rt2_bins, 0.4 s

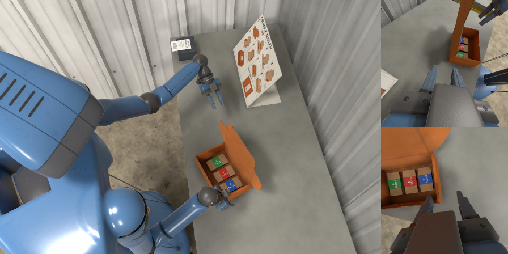R 446 -199 917, 40 0 -91, 0 -100 0, 60. L 645 202 994, -2 -76 -65, -100 0 3, 36. Base. Camera 182 -539 2404, 18 44 -88, 87 -49 -6

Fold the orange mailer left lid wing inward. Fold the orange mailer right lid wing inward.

0 128 128 128 128 128 128 93 128 128 128 128 128 128 158 99 114 120
